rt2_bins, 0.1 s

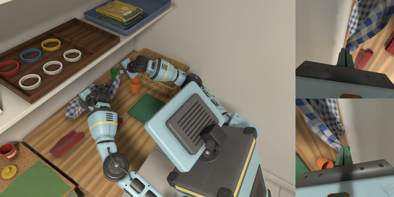R 798 -239 1050, 74 0 -68, 68 0 74, 2. L 798 74 1051, 74 0 -67, -67 0 -74, 2. Base. Camera 168 477 1867, 34 -58 -74, -82 -56 7

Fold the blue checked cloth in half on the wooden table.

0 129 128 128 128 128 128 255 129 128 129 128 128 128 253 127 128 128
